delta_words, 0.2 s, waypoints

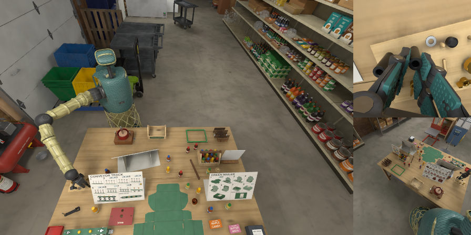R -750 1460 452, -1 100 1, -91 -1 41, 17. Base. Camera 1518, 4 75 66, 100 -6 0

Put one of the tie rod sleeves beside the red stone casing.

R up 15 tipaway 0 close 9 B500500500
